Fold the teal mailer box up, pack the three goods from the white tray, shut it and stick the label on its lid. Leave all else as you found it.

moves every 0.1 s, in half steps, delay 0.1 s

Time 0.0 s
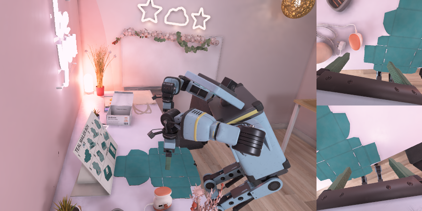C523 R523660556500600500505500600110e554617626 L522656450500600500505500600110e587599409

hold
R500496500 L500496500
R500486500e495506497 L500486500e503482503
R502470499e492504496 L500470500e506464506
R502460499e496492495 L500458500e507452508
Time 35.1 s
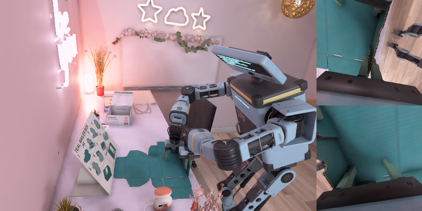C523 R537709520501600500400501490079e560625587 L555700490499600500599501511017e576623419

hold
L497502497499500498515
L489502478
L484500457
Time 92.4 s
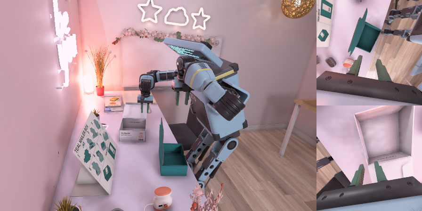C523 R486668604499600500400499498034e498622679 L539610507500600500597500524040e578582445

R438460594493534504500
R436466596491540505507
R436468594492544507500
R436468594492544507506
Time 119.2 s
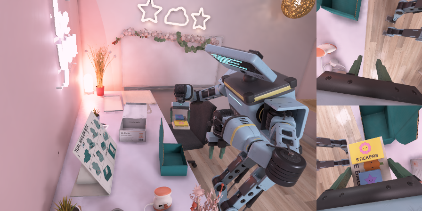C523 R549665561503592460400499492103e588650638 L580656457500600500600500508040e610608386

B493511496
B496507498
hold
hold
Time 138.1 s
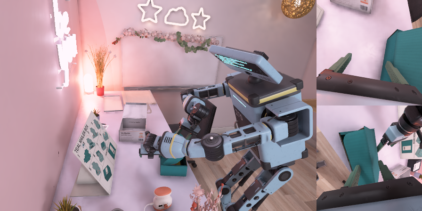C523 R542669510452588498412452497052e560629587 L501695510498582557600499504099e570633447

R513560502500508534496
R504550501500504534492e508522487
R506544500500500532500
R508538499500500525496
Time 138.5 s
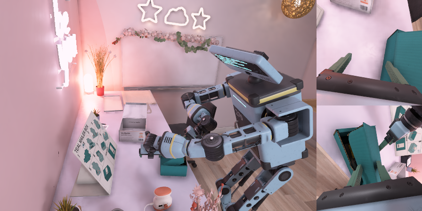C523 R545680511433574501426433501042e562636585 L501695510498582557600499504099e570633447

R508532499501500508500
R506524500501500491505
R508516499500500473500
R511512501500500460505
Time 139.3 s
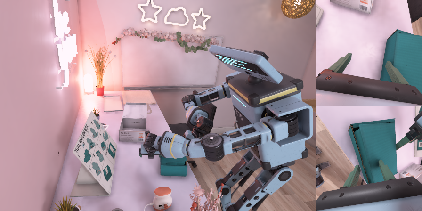C523 R551688511459591501409459501055e564640586 L501696510499582557600499504100e570633447

R515532500499500477500
R509532501500500485500e503508503
R503520501
R500506500
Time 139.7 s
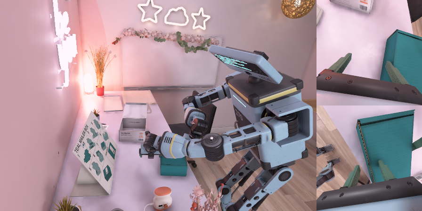C523 R554694511472596500404472501054e566643587 L501696510499582557600499504099e570633447

hold
hold
R506468506 L494470489
R512432519 L491434473
R499428555499502498500 L495410451
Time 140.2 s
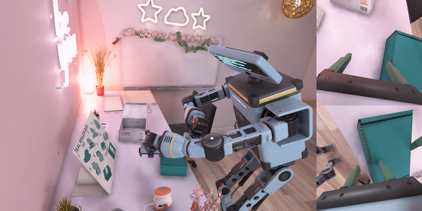C523 R555690512472596500404472501054e565642588 L501691508498582557600499504100e570633445

R488452592501502496500 L507416431
R476476615499504492500 L516430413492500501500e516458413
R471492620499506490496 L525446402485500499488e521454414
R468498624500506487500 L533456395480498498500
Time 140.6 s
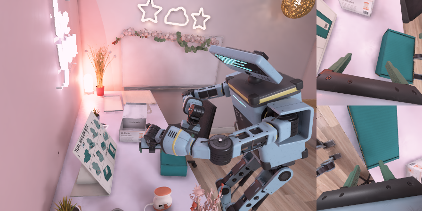C523 R551681532476597500403476503054e566636605 L503675492497584554600501504100e572624429

R469500621500506487495 L545466397478498497481
R468498622500508487500e549468600 L565470408479500498500
R470498623500508487497 L586480426479500498488
R469496621498506488500 L603492448478500497500
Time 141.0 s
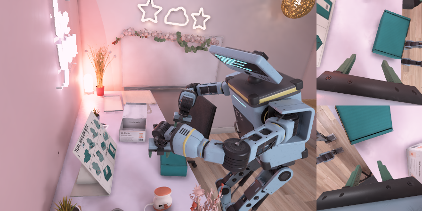C523 R545680558486599501401486508044e575631628 L514667472497592540600501505069e580616411

R471500620500506487497 L613502466478500497488e551478437
R468500622500508487500 L617504477476500497500
R468498617500506487500 L618504481478500497488
R475498598499506490500 L618506481478500497500
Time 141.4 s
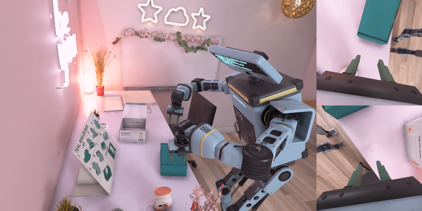C523 R538680584495600500401495513041e587626643 L539667465498597524600501506045e591611396

R481500573499504492500 L617506479478500497488
R489500539 L616506482478498497500e535488472
R496500514 L608506482479498498493e527488481
L568504484480500498500
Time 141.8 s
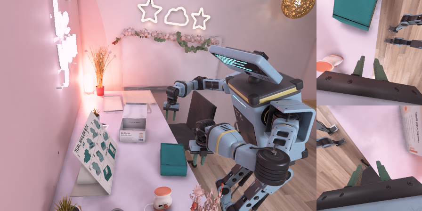C523 R535680597500600500401500515041e592623649 L564668460499600509600501507021e601609389

L525502488486500496500
L501502496493500498500
L497502499497500499500
hold
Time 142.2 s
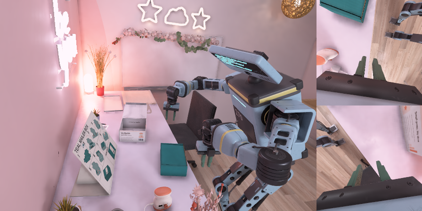C523 R535680597500600500401500515041e592623649 L569669458499600500600501507020e602608388

hold
hold
B504496504
B512489511
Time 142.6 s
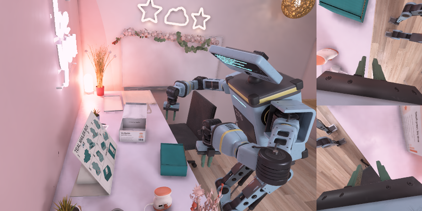C523 R535680597500600500401500515041e592623649 L570669458500600500600500507020e601608388

B521481518
B528475524
B533471529
B536470531
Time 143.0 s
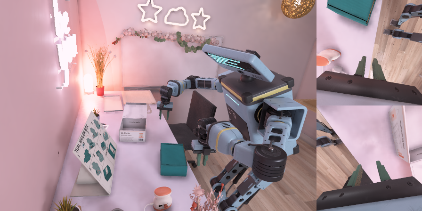C523 R520680598500600500400500509041e578623652 L563669461500600500599500513020e600609392

B536470531
B533471529
B529475526
B522481520
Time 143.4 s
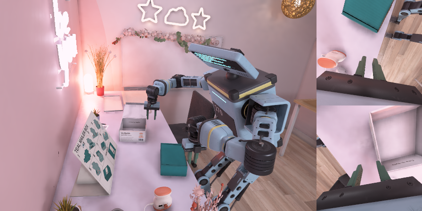C523 R497680596500600500400500500041e549623655 L553669464500600500598500522020e595609399

B514488512
R505496496 B505495505
hold
hold
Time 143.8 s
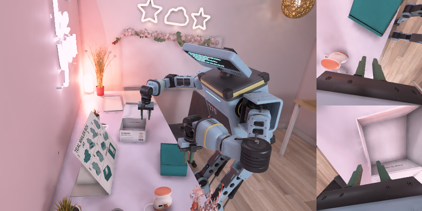C523 R490680595500600500400500497041e537623656 L549669465500600500597500525020e593609402

hold
hold
hold
hold
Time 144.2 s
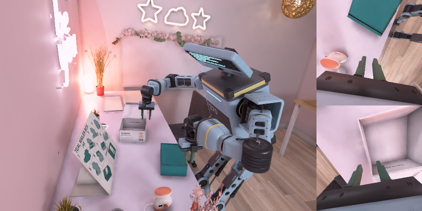C523 R490680595500600500400500497041e537623656 L549669465500600500597500525020e594609402

hold
R501532504500500500487
R502564506500500500481
R502576506
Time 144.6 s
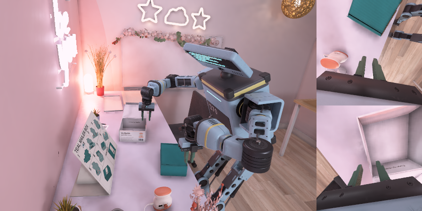C523 R491685596500600500400500497032e537624656 L550669465500600500597500525020e594608402

R501564502
R502540499
R500514500
hold
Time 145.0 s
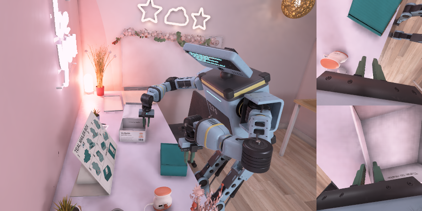C523 R491696596500600500400500497022e538629655 L549669465500600500597500525020e594609402

R500500500500500500478
hold
hold
hold
R500496500
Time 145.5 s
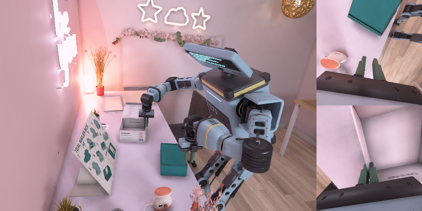C523 R491696596500600500400500497004e538629655 L549669465500600500597500525020e594609402

R500486500
R497476503
R485482526
R471492553
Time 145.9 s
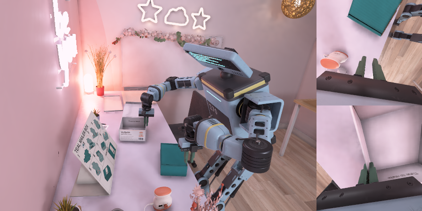C523 R491693596500600500400500497004e538628656 L549669465500600500597500525020e594609402

R460498572
R457498581
R453498584
R453498584e508484512
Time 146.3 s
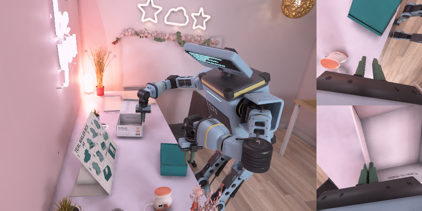C523 R483692610501600500400501497004e541625659 L549669465500600500597500525020e594609402

R453500584
R453498584501502504500
R453498582
R453498582501500502500
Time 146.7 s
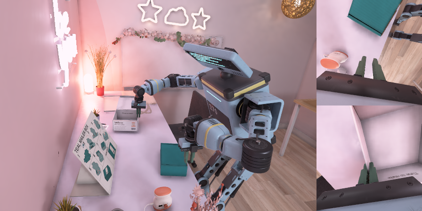C523 R473692628500600500400500497004e542623661 L549669465500600500597500525020e594609402

R450500579
R447502576
R452504560
R461502542
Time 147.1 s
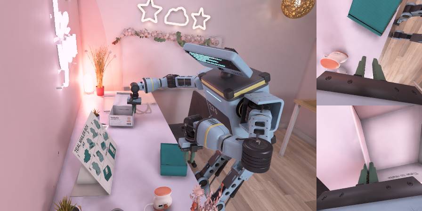C523 R462692646500600499400500497004e537624656 L549669465500600500597500525020e594609402

R478500522
hold
hold
hold
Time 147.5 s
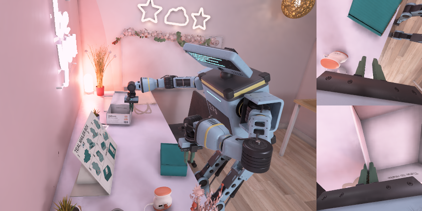C523 R457693652500600500400500497004e533625651 L549669465500600500597500525020e594609402

hold
hold
hold
R499500498
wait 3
R500510500
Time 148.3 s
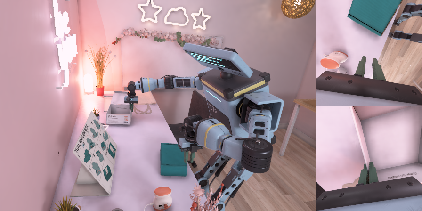C523 R457693651500600500400500497004e533625651 L549669465500600500597500525020e594609402

R500520500500500500526
R500516500
R500506500
hold
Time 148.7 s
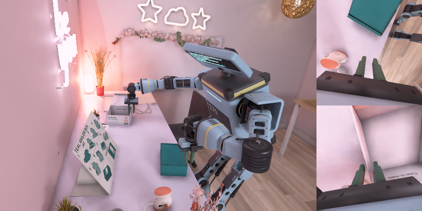C523 R457696651500600500400500497030e533626650 L549669465500600500597500525020e594609402

R501496502
R501480502
R500460500
R500450500
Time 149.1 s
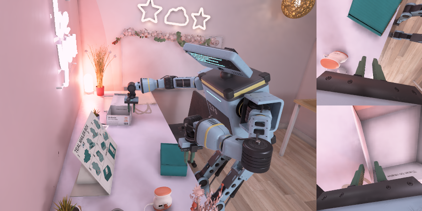C523 R457693652500600500400500497030e533625651 L549669465500600500597500525020e594609402

R501448496e502472512
R500442481
R497434459501500502500
R497450432500502515500
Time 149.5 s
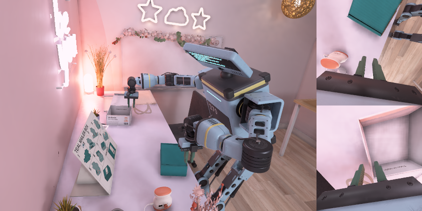C523 R457681649499600500400499497030e534620654 L549669465500600500597500525020e594608402

R495470407500504527500
R496490394502504539500
R494500391503506549500
R493506387503506554500
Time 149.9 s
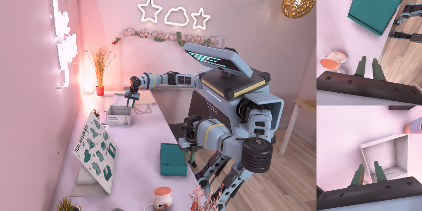C523 R456675629476597503403476500030e538619658 L550669465500600500597500525020e594608402

R491508381501506556500
R485510381501506556500e487530479
R475512384502506558503
R464514388502506558500
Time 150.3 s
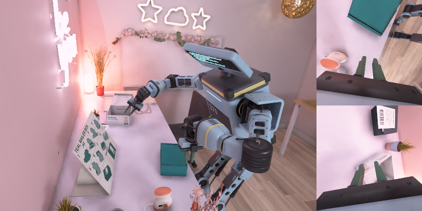C523 R453677604439579506421439503030e539624658 L550669465500600500597500525020e594609402

R457518392502506558500
R446524398502506560500
R440528406504508558500
R443532432503506541500
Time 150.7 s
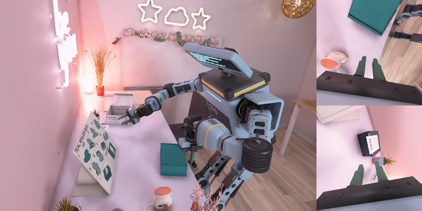C523 R443682581412546510454411505033e532639642 L549669465500600500597500525020e594609402

R447534471502502518500
R462526500
hold
hold
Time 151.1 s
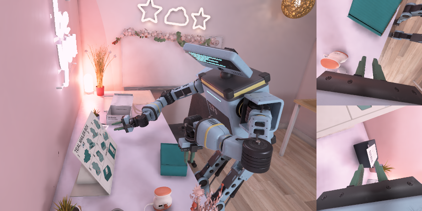C523 R434687574407534512466406505033e529647627 L549669465500600500597500525020e594609402

R499500503
Re496494499
R482510504
R458520507
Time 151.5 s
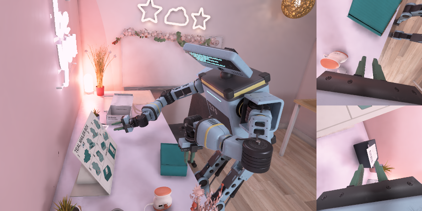C523 R434687574407534512466406505033e529647627 L549669465500600500597500525020e594609402

R441520506500498500500
R433510507500498500479
R451500505
R480492502500500500467
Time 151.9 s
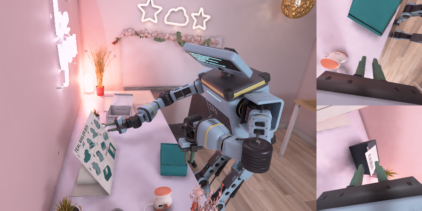C523 R421691576407534512466406504026e526647619 L549669465500600500597500525020e594609402

hold
R501496502
hold
hold
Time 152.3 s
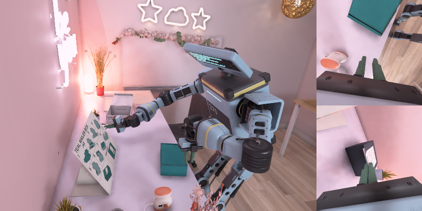C523 R420689576406533511467406504000e525646618 L550669465500600500597500525020e594609402

R498488501
R492466502
R484448503
R478446503e486468502
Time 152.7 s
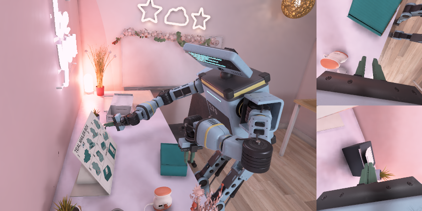C523 R419684576407534512466406504000e525644619 L549669465500600500597500525020e594609402

R475442502e484466503
R476434504e485466505
R494428502500498500500e492468521
R516414499500496500500
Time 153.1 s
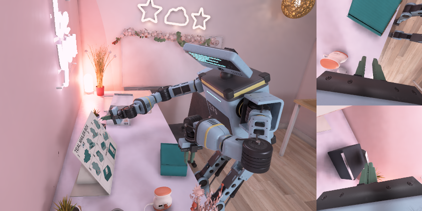C523 R414672576407534511466406504000e522638620 L549669465500600500597500525020e594609402

R533406498500494500500
R539392496500492500500
R542382495500490500500
R544380494500490500500e504446545
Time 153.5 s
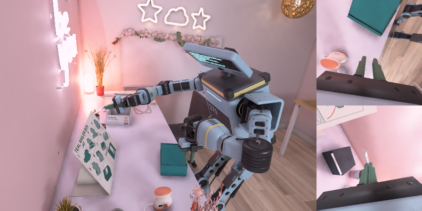C523 R421650576406534507466406502000e522630629 L549669465500600500597500525020e594609402

R546384492500492500500e503444537
R549386489500492500500
R564404475500492500500
R581430459500492500500
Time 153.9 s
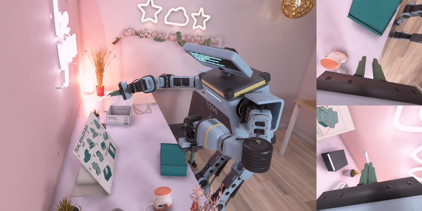C523 R431625574406534500466406500000e523619638 L549669465500600500597500525020e594608402

R595462442500490500500
R600490432500490500500
R603506427500492500500e488504476
R600512426500492500500e484504463
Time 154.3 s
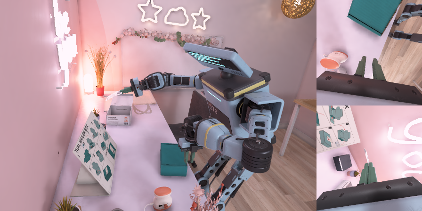C523 R452619561406534494466406497000e523616638 L550669465500600500597500525020e594608402

R602512425499492498500e482508456
R602514425499492498500e478512446
R602514425500492500500
R602512425500492500500
